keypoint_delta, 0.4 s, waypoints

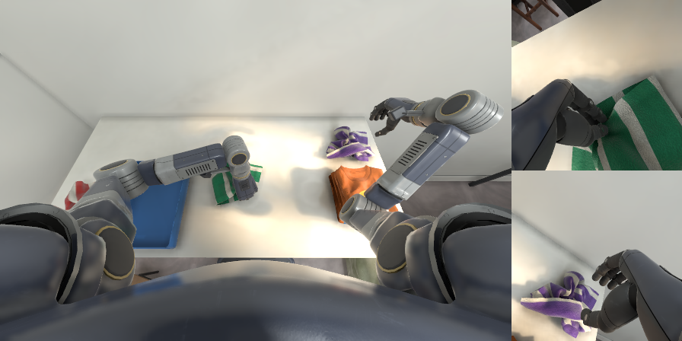R 404 432 401, 0 99 15, 1 -15 99, 47, tips 15 16 124, 21 77 126, 4 77 125, -12 78 122, -27 80 109. L -64 629 250, -16 91 39, -34 -42 84, 1, tips 16 -37 126, 21 -52 126, 4 -52 126, -13 -47 121, -28 -49 109. Base. Head 0 62. Camera 665, 0 88 47, 100 0 0

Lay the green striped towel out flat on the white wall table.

R500500500500499504500501495t500499501i501500500m500499500r500500499 L500498500500502496498498503t501478492i498512495m500506497r500500500l500499500 B500500500
